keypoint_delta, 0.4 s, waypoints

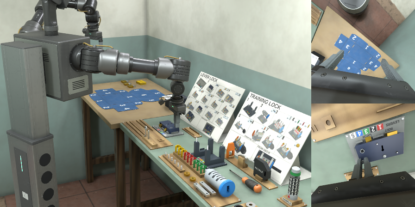R 111 760 1940, 0 100 0, -37 0 93, 8. L -380 451 2410, 0 100 0, -77 0 64, 110. Base. Camera 1609, 0 31 95, 100 0 0

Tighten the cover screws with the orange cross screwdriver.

R500500500517500493484500508 L500500500 B500500500
